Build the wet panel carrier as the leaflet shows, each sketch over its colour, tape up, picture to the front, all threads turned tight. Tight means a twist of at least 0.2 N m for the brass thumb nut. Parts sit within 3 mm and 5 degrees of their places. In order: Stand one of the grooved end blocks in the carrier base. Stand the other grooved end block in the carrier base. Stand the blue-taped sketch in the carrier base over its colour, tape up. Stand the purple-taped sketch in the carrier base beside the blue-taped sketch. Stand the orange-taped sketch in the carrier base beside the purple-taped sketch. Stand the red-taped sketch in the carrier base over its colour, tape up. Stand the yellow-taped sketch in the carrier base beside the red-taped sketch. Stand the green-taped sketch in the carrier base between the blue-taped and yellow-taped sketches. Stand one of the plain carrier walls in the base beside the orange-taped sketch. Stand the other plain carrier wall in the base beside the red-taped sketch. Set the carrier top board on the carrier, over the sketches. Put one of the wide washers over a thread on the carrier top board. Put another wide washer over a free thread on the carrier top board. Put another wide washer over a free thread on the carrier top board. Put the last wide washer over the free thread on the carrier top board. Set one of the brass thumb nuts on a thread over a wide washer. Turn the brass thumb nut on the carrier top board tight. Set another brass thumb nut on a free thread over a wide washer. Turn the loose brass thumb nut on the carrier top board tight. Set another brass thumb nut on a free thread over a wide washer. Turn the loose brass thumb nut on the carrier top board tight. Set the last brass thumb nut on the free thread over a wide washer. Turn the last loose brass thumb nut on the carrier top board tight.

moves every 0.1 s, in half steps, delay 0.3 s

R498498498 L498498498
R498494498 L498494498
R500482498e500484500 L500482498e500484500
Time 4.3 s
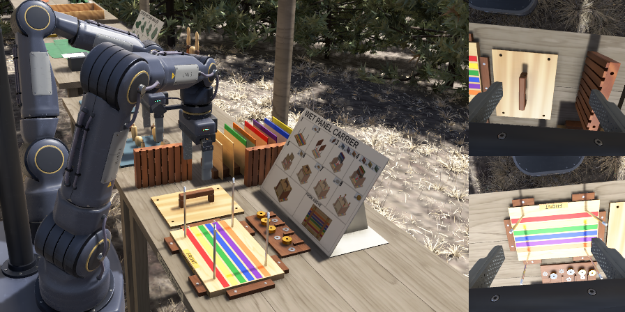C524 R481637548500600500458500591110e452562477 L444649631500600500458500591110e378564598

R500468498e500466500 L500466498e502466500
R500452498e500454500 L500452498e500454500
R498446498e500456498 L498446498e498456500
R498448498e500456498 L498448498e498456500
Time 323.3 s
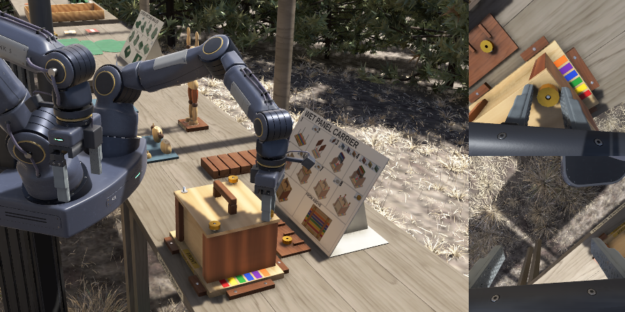C524 R430620490500600500527500596110e359543519 L524667547500600500479500402034e492587615

L498498502500378500500
L498498502500374500500
L498498502500374500500
L498498502500376500500
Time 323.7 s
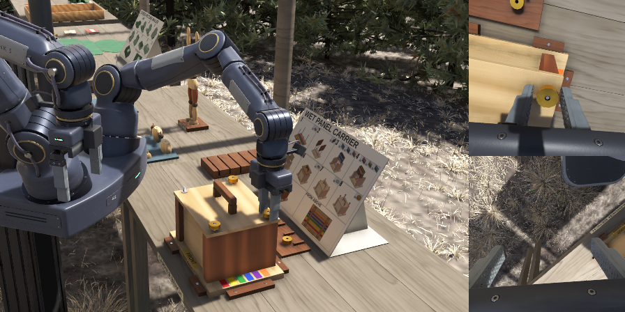C524 R430620490500600500527500596110e359542519 L524667547500600500561500421034e490584613

L498498502500378500500e489492487
L498498502500376500500
L498500504500376500500
L498498502500380500500
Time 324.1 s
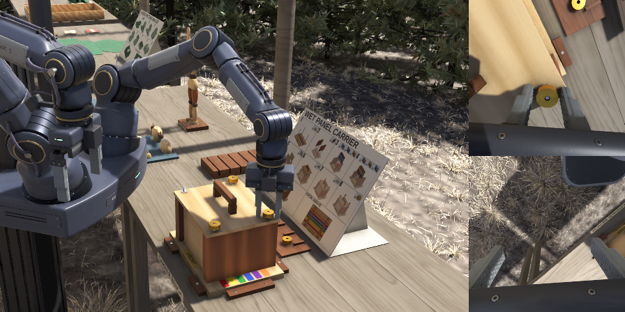C524 R430620490500600500527500596110e359542519 L524667547500600500600500499034e487580610

L498498502500376500500
L500496502500374500500
L500498502500376500500
L498498502500380500500
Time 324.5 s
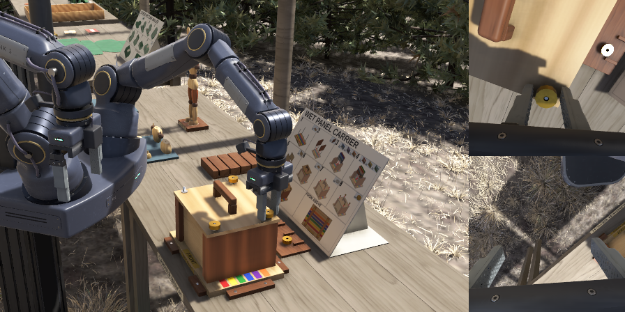C524 R430620490500600500527500596110e359543519 L524667547500600500565500576034e484578607

L498498502500380500500
L498498502500374500500e485494483
L498500502500374500500
L498500504500376500500
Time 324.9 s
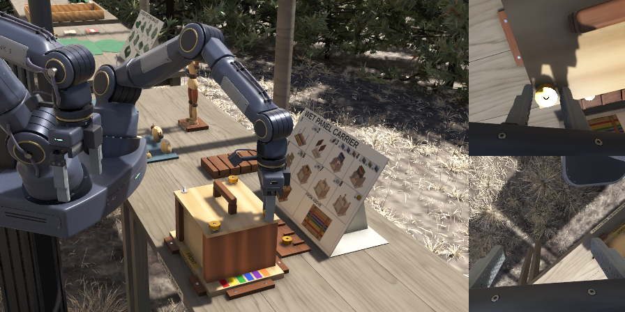C524 R430620490500600500527500596110e359543519 L524667547500600500493500600034e480575602

L498498502500378498500
L498498502500376498500
L498498502500382500466
L498498502500418500500
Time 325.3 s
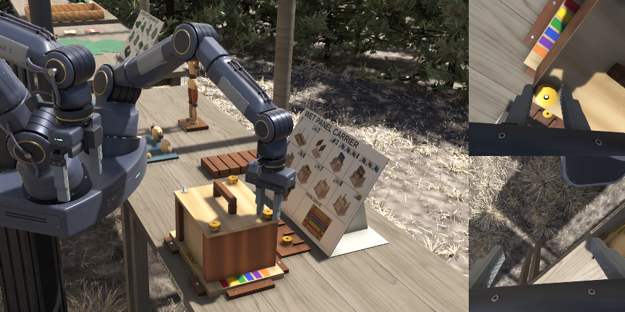C524 R430620490500600500527500596110e359543519 L524667547499600500412499548034e476574598

L500498502500454500500
L500500504500482500500
hold
hold
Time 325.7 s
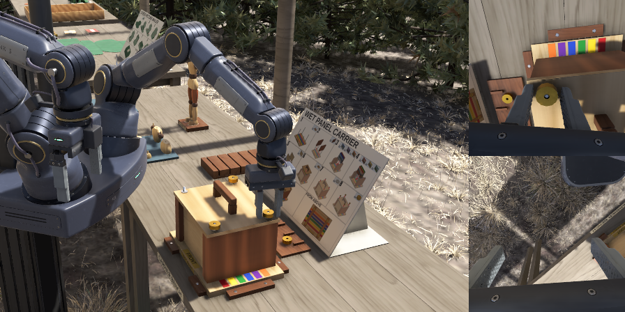C524 R430620490500600500527500596110e359543519 L524667547500600500404500472034e472573594

hold
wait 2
L498498504500546500500
L498498504500594500500
L498498502500618500500
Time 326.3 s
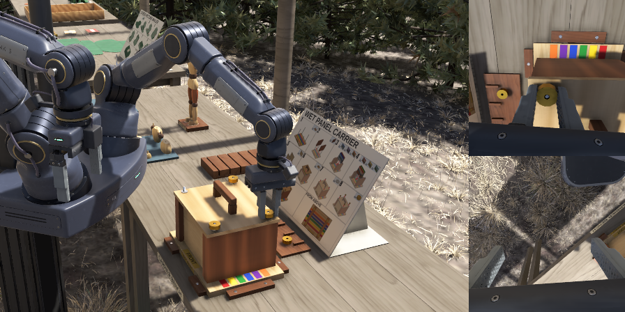C524 R430620490500600500527500596110e359543519 L524667547500600500407500464024e472573594

L498498502500616500500
L498498502500618500500e524506526
L498498504500616500500
L498500504500618500500
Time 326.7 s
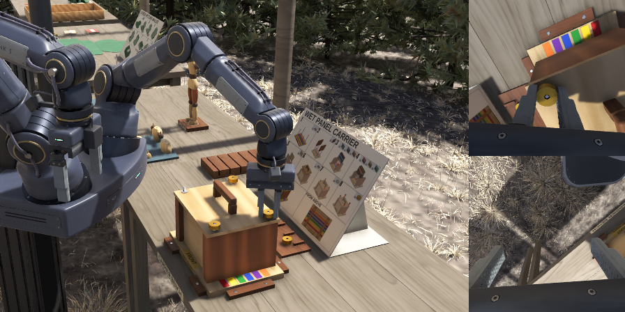C524 R430620490500600500527500596110e359543519 L524667547500600500401500517024e474574596

L496500504500618500500
L496500504500618502500
L496500504500618502500
L496500504500618502500
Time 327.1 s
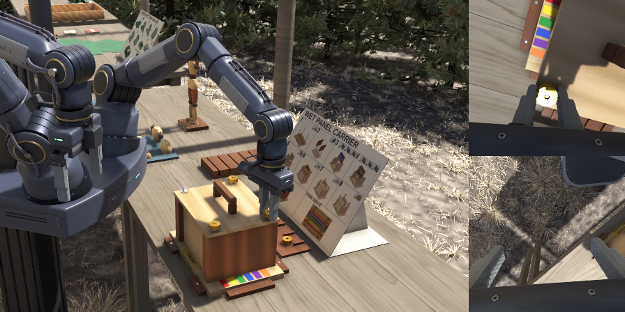C524 R430620490500600500527500596110e359542519 L524667547500600500438500579024e479575601

L496500504500616502500
L496500504500618502500
L496500506500616502500
L496500506500616500500
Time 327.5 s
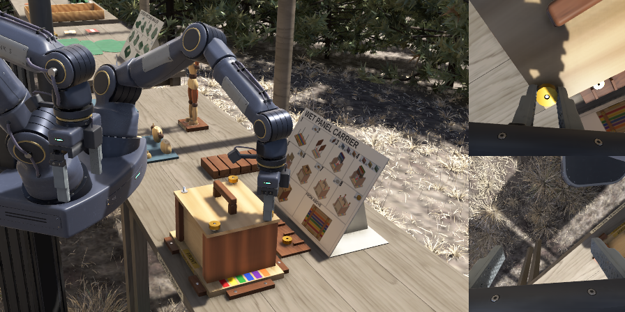C524 R430620490500600500527500596110e359542519 L524667546500600500518500598024e482576605

L496500506500612500500
L498500506502592500500e517518515
L498500506502570500500
L498500506502556500500
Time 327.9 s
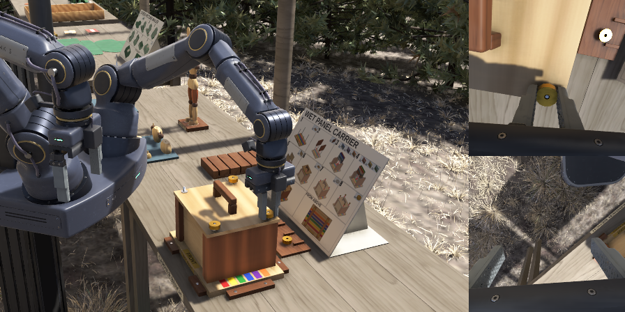C524 R430620490500600500527500596110e359542519 L524667546500600500591500542024e485579608

L498500506502552500500
L498500506502552500500
L498498506502552500500
L498498506502554500500
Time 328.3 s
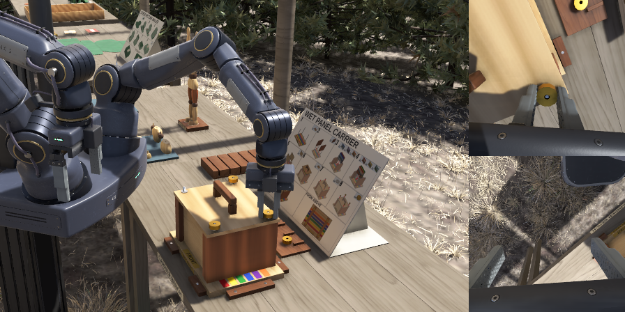C524 R430620490500600500527500596110e359542519 L524667546500600500600500492024e488581611

L498498506500552500500
L498498506500540500500
L498498502500494500500
hold
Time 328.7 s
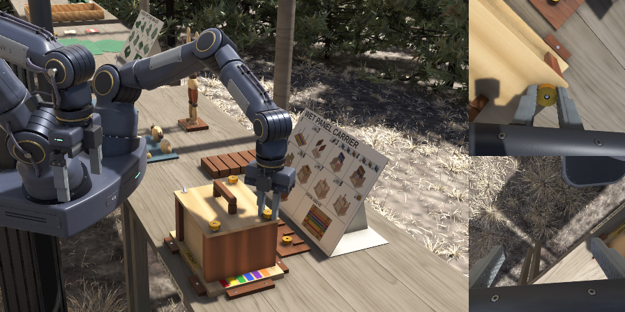C524 R430620490500600500527500596110e359542519 L524667546500600500590500456024e489582612

L498498502
hold
hold
L498498502500520500500
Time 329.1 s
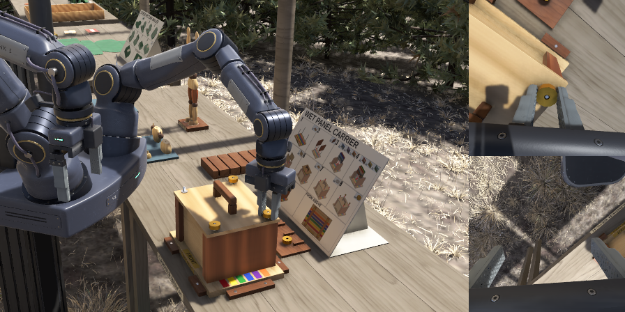C524 R430620490500600500527500596110e359542519 L524667546500600500584500445024e489583612

L498498502500540500500
L498498502500536500500
hold
hold
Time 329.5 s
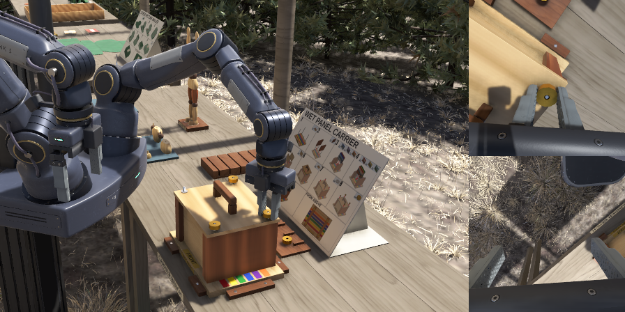C524 R430620490500600500527500596110e359542519 L524667546500600500579500439024e489583612

hold
L498498502500504500511
hold
hold
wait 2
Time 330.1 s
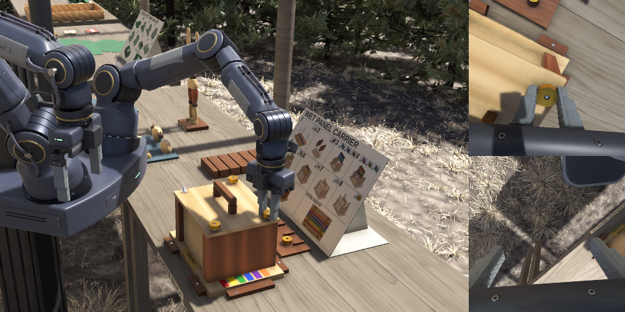C524 R430620490500600500527500596110e359542519 L524667546500600500573500431024e490583612

hold
hold
hold
L498486502
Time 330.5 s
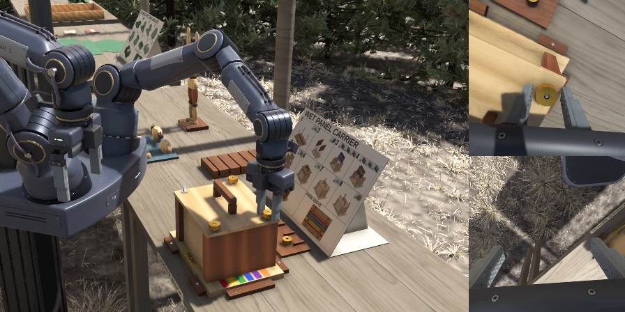C524 R430620490500600500527500596110e359542519 L524667546500600500572500430035e490583612

L500470504498498500500
L505446512498488500500
L510436525500474500500
L524458548500448500500
L535496570500424500500
L544522583502408500500
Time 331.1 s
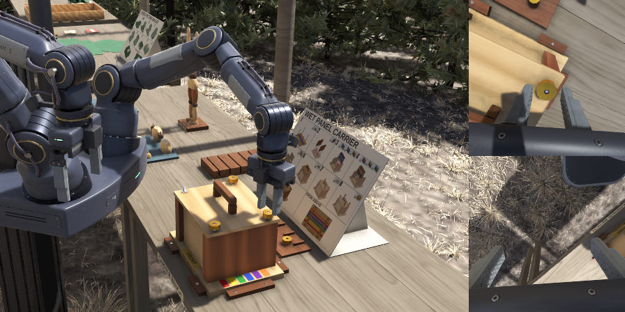C524 R430620490500600500527500596110e359542519 L525662547500600499574500433035e489581614

L542534583500406500500
L538554580500412500500e515510537
L537574576500418500500
L528596558500436500500
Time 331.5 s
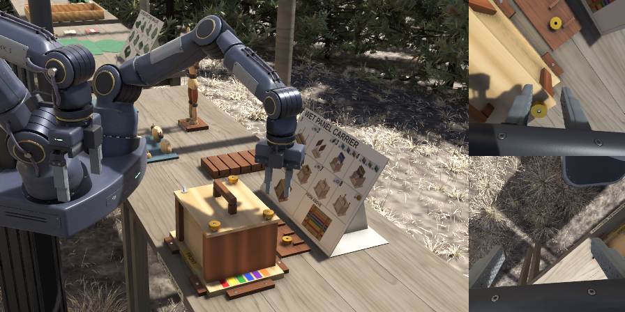C524 R430620490500600500527500596110e359542519 L531658560500600500597500476035e489575621

L519606541500454500500
L508606522500476500500
L503592510500490500500
L500564504
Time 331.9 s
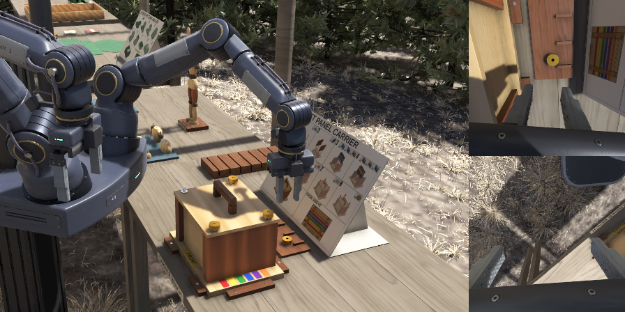C524 R430620490500600500527500596110e359542519 L539673574500600500595500533035e492579627

L498540502500500498500
L498518502
hold
hold
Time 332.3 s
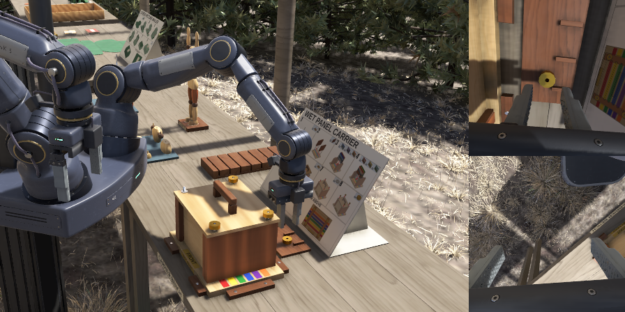C524 R430620490500600500527500596110e359542519 L540692577500600500590500543035e496590625

L500510500
L500522500
L498534500
L498536502
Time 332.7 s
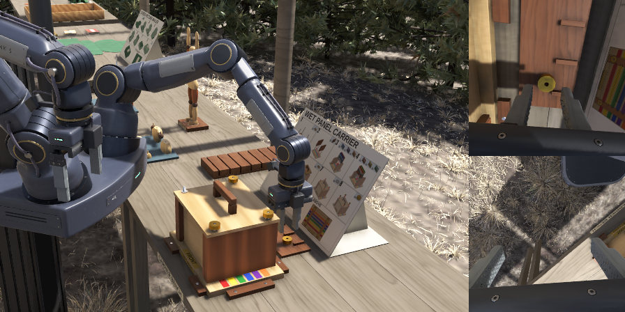C524 R430620490500600500527500596110e359542519 L540695577501600500590500543035e497591624

L498532502
L500520500
L498510500
hold
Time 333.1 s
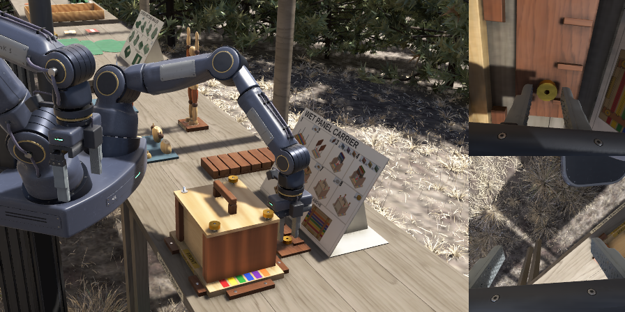C524 R430620490500600500527500596110e359542519 L540702577500600500590500543035e497596623

hold
L500496502500500500465
hold
hold
hold
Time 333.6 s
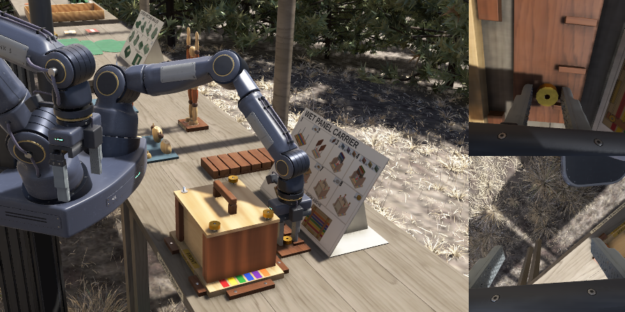C524 R430620490500600500527500596110e359542519 L540705577500600500590500543035e498598622

hold
hold
hold
hold
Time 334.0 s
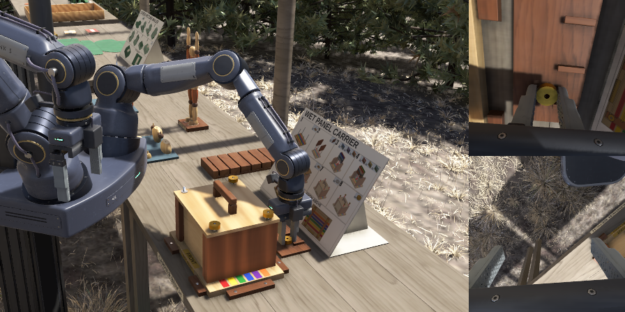C524 R430620490500600500527500596110e359542519 L541704577500600500590500543024e498598622

L498484502
L498466502
L498438500
L498416500
L496402500500498500500
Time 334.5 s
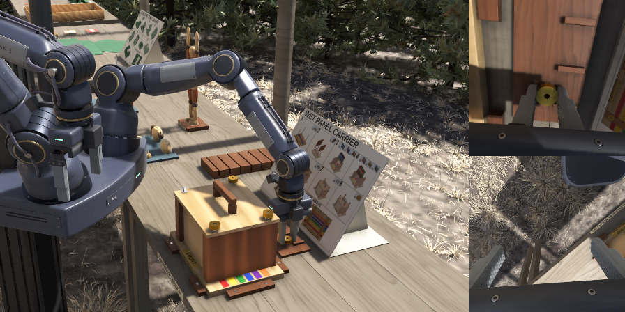C524 R430620490500600500527500596110e359542519 L541704577500600500590500543024e498597622

L490402503500492500500e481442519
L480398503500478500500e475434520
L468400502500464500500e467428514
L450404502500440500500e457420509
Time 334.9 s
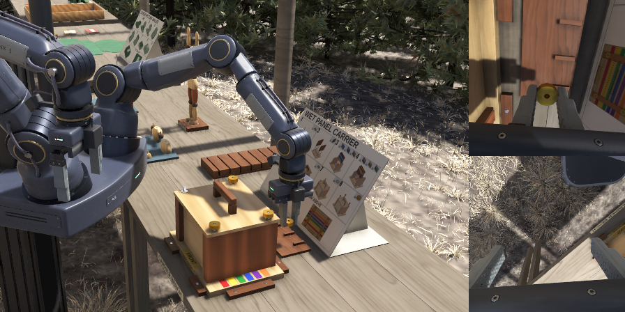C524 R430620490500600500527500596110e359542519 L540688577501600500590500544024e495586625

L432418503500420502500
L422438504500408502500
L416456502500402500500
L416466502500400500500
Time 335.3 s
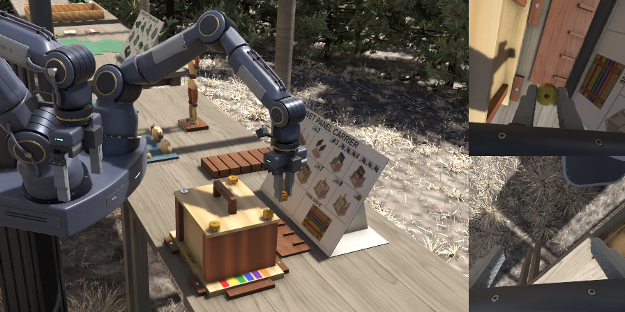C524 R430620490500600500527500596110e359542519 L536670577501600500580499560024e488571628

L416468504500398502500
L416470504500398502500
L416470502500398500500
L416470502500398500500
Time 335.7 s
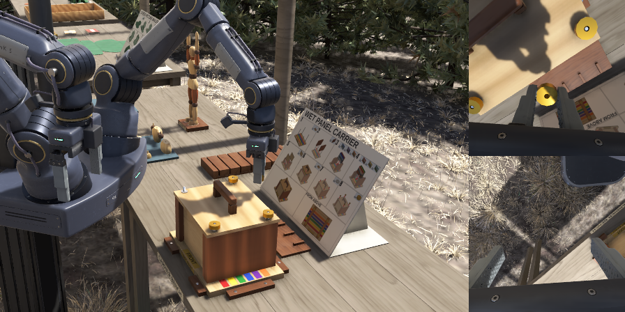C524 R430620490500600500527500596110e360542519 L517657577501600500516499599024e475556628

L412468502500396500500
L414468504500396500500
L414470504500396500500
L414472504500396500500
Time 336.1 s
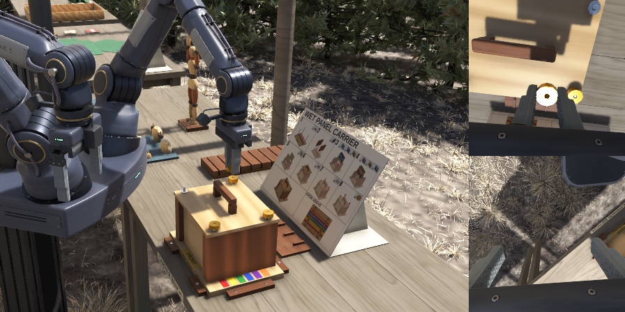C524 R430620490500600500527500596110e360542519 L500651577500600501446500584024e461545626

L416482502500400500500e441478510
L432518503500418500500e463490491
L450552504500438502500
L474558502500466502500
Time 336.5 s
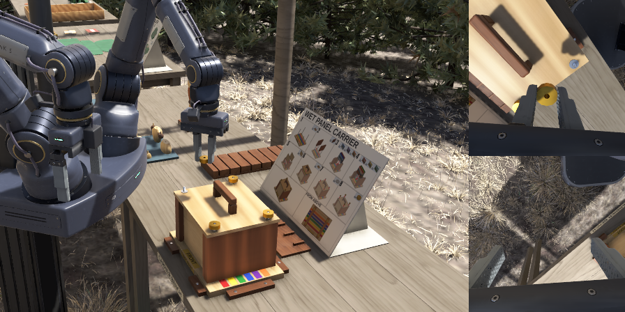C524 R430620490500600500527500596110e360542519 L482645577500600500403500525024e446538627

L488544501
L498522502
hold
hold
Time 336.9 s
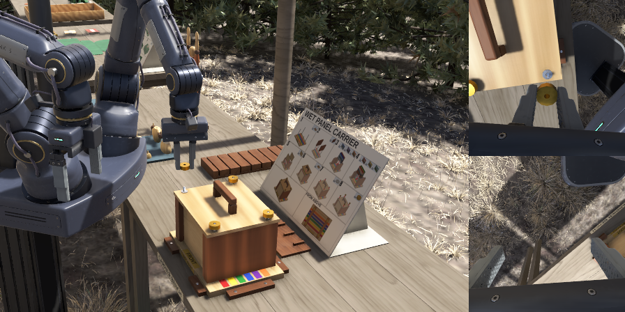C524 R430620490500600500527500596110e360542519 L471652577499600501402499479024e441537622

L498498502
hold
L498502502
L498506502
L498510504
L498510504
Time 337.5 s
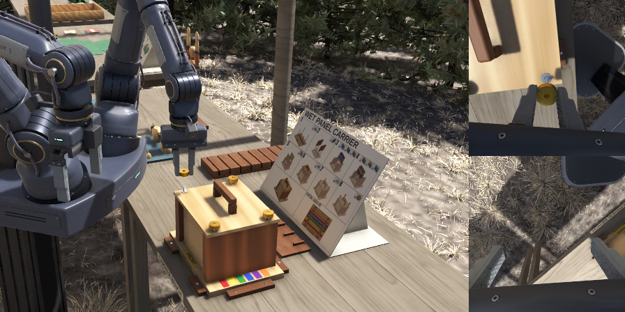C524 R430620490500600500527500596110e360542519 L471655577499600500402499479024e442538620

L498512502
L498510502
L498510502
L500510502
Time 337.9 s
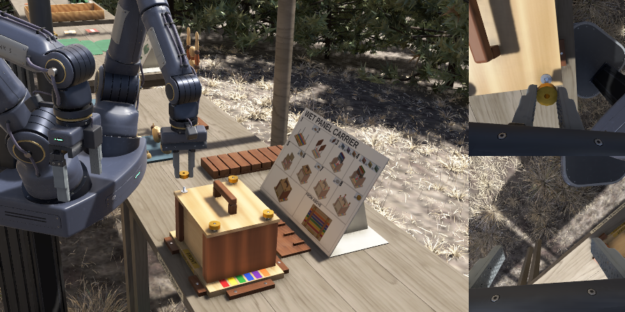C524 R430620490500600500527500596110e360542519 L471657578499600500402499479024e443539619

L500512502e493504484
L498510502e491504483
L498510502
L498510502
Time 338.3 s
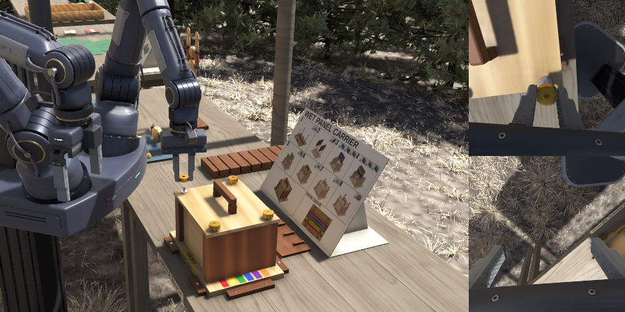C524 R430620490500600500527500596110e360542519 L471660578499600500402499479024e444540617

L498510502
L498508502
L498506504
L498504504
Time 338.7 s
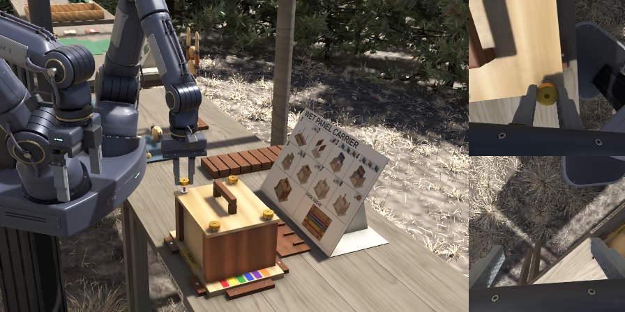C524 R430620490500600500527500596110e360542519 L471662577499600500402499479024e443541614

L498506502
L498508502
L498510502
L498510502
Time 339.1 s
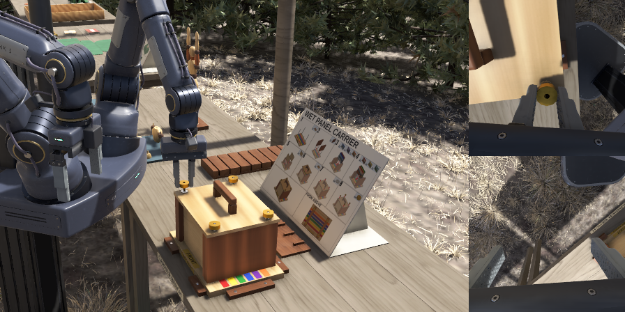C524 R430620490500600500527500596110e360542519 L471664578499600500402499479024e444541613

L498506502500500500500
L498498502
hold
hold
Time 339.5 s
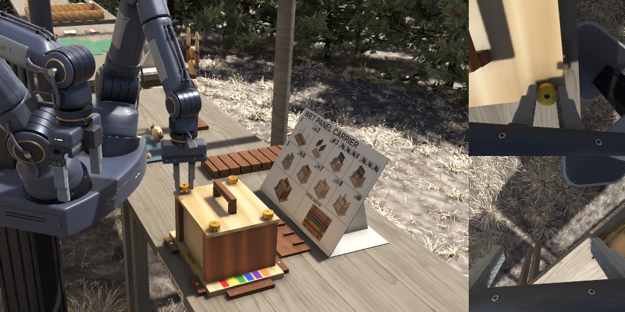C524 R430620490500600500527500596110e360542519 L471666577499600500402499479024e444542612

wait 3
L498498502500546500500
L498498502500594500500
L498500502498614500500
L498500502498618500500
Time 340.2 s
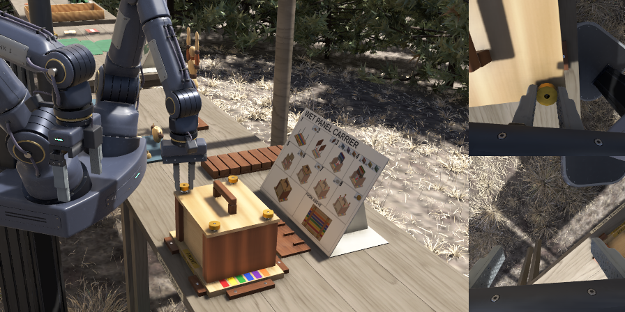C524 R430620490500600500527500596110e360542519 L471666577499600500402500479024e444542612

L498500502500618500500
L498500502500616500500
L498500502500616500500e540510531
L498500504500618500500
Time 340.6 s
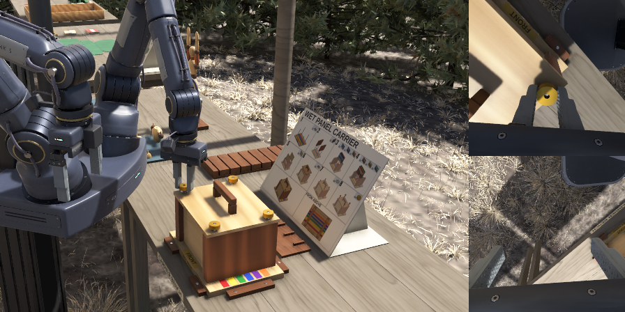C524 R430620490500600500527500596110e360542519 L471666577500600500414500550024e450543617

L498500504500616502500
L496500504500616502500
L496500504500616500500
L496500504500614500500
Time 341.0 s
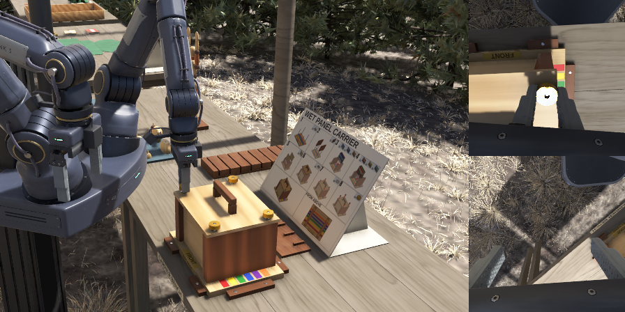C524 R430620490500600500527500596110e360542519 L471666577500600500481500598024e458545623

L498500504500616500500
L498500504500616500500
L498500504500618500500
L498500504502616500500
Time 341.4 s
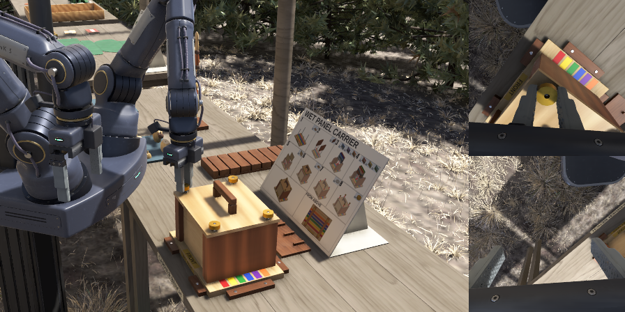C524 R430620490500600500527500596110e360542519 L471666577501600500561500579024e465548628

L498500504502616500500e536526524
L498500504500618500500
L498500504500616500500
L498500504500616500500
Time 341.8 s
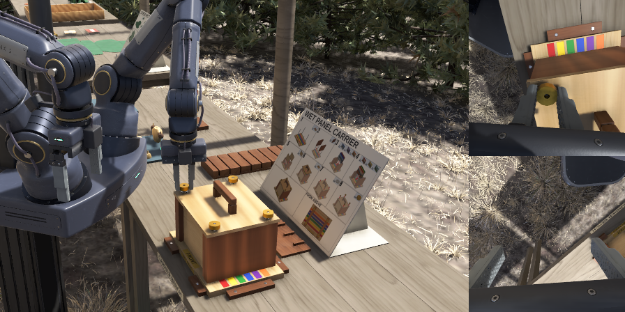C524 R430620490500600500527500596110e360542519 L471666577500600500600500508024e471551633

L498500504500616500500
L498500504500618500500
L498500504500616500500
L498500504500616500500
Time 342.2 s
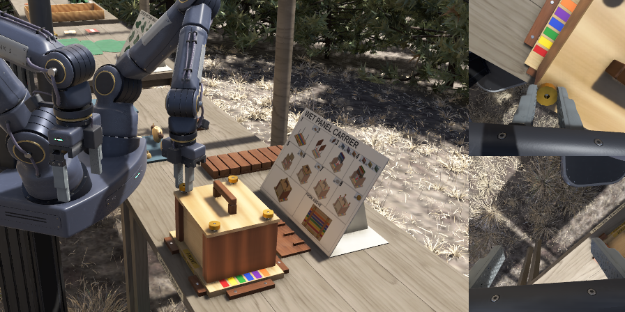C524 R430620490500600500527500596110e360542519 L471666577500600499572500431024e478557637

L498500504500616500500e527534516
L498500504500610500500
L498500504500572500500
L498500502500528500500
